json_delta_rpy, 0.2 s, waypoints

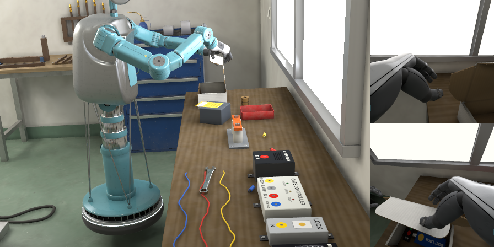R 600 -45 243, -15 70 -69, 98 0 -20, 45, tips 14 15 124, 21 76 126, 4 74 125. L 606 222 167, 34 -71 -62, -94 -18 -30, 30, tips 15 -24 125, 21 -69 126, 4 -69 125. Base. Camera 568 -2427 713, -7 94 -32, 100 5 -6

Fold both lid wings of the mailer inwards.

{"right": {"position": {"x": 1.7, "y": -33.3, "z": 8.5}, "rotation": {"roll": 0.0, "pitch": 0.2, "yaw": 0.2}, "grip": 0.43, "thumb": {"thumb_x": 0.5, "thumb_y": 0.0, "thumb_z": 0.0}, "index": {"index_x": 0.0, "index_y": -4.9, "index_z": 0.0}, "middle": {"middle_x": 0.0, "middle_y": -4.0, "middle_z": 0.0}}, "left": {"position": {"x": 8.6, "y": -6.1, "z": -4.6}, "rotation": {"roll": -1.9, "pitch": 8.8, "yaw": -0.7}, "thumb": {"thumb_x": 0.6, "thumb_y": 0.1, "thumb_z": -0.1}, "index": {"index_x": 0.0, "index_y": -0.1, "index_z": 0.0}, "middle": {"middle_x": 0.0, "middle_y": -0.2, "middle_z": 0.1}}, "base": {"forward": -0.1, "left": -0.8, "turn_left": 0.0}}
